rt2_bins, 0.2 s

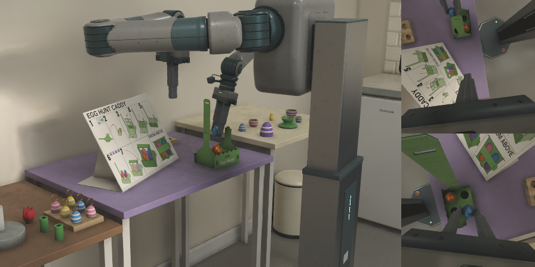R 423 -166 127, 12 19 -97, 84 -54 0, 40. L 446 104 311, 0 0 -100, -98 22 0, 0. Base. Camera -635 1585 661, 53 -81 -26, -84 -55 0

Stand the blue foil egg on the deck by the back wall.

0 129 128 114 128 128 128 181 128 128 128 128 128 128 255 128 128 128
